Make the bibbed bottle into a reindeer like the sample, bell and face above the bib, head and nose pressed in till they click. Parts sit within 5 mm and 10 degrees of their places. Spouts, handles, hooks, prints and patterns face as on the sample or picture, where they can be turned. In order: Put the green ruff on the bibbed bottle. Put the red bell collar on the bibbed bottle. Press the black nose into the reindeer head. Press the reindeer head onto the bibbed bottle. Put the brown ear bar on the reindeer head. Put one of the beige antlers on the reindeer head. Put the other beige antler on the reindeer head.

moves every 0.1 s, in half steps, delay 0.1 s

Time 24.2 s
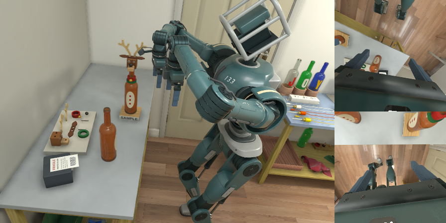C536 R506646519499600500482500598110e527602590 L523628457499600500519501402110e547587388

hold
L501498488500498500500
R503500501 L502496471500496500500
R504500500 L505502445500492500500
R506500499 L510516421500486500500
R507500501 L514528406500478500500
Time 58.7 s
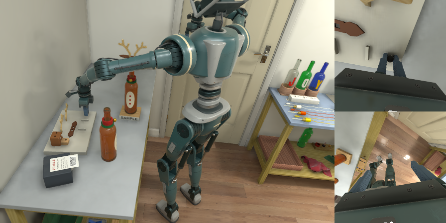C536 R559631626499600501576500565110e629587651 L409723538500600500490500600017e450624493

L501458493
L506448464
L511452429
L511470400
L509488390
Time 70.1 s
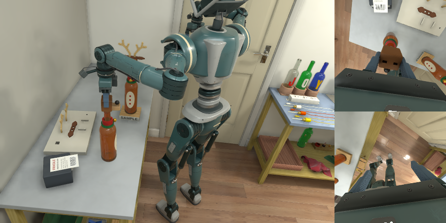C536 R560631626499600501576500565110e629587651 L457647464499600499485501599052e520597425

L500524500
L500528500
hold
hold
L500518500
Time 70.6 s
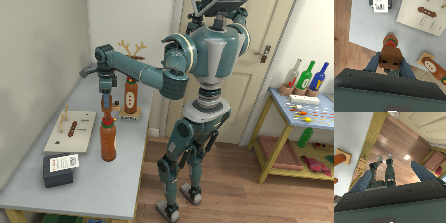C536 R560631627499600500576500565110e629587651 L457648464499600499485501599052e520597425

L500508500e500508500
L500498500
L500490500
hold
L503490501
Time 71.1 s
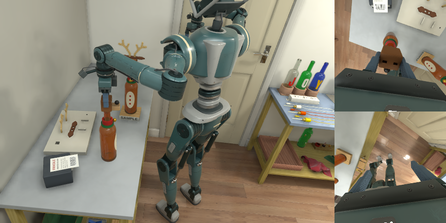C536 R559631626499600501576500565110e629587651 L457647464500600499485501599052e520597425

hold
hold
L500498500
L500502500
L500506500500500500510
hold
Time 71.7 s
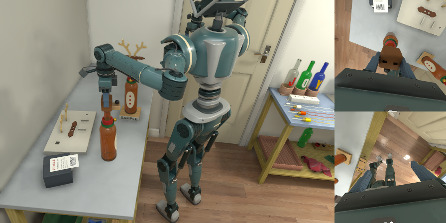C536 R559631626499600501576500565110e629587651 L457647464500600499485501599052e520597425

hold
hold
L500498500
L500480500
L495460503
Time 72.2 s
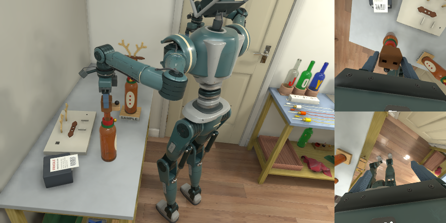C536 R559631626499600501576500565110e629587651 L457647464500600499485501599062e520597425

L465454505500510500500
L433468511500520500500e429494509
L411502521500532500500e409508513
L406536530499540503469
L412558534500546504500
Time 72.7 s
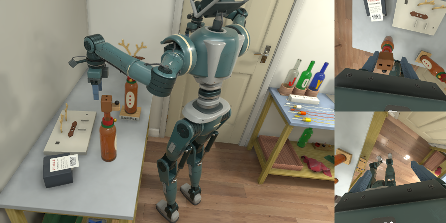C536 R559631626499600501576500565110e629587651 L443641467500600499502501600062e503596428

L417570536500550504500
L425578537502556504500
L430584539503558505500
L437588540503560505500e441520529
L441590540503560505500
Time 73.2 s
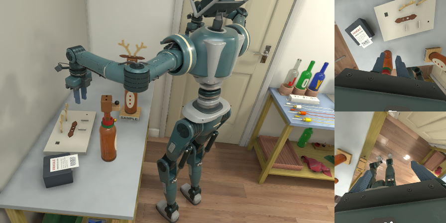C536 R559631626499600501576500565110e629587651 L423660477497600501547500588031e485599436

L445592543504560505500
L450596541503560503500
L455598541503560503500
L459598539503558503500
L461600540503554503500
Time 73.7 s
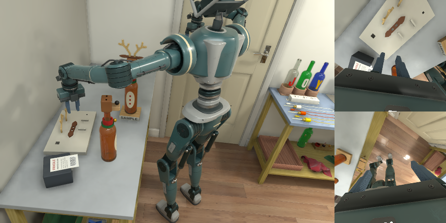C536 R559631626499600501576500565110e629587651 L410681487497600506583499556031e471603446

L465602538503550503500
L470600536503546503500
L477594531503540501500
L483576521503528501500
L491556513501518502500
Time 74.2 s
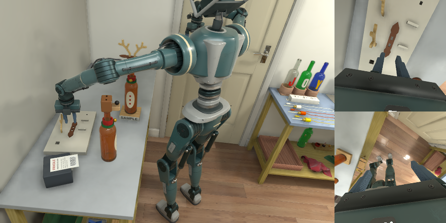C536 R559631626499600501576500565110e629587651 L402707496499600510599499516031e457611463

L497530503501510502500
hold
hold
hold
L499518503
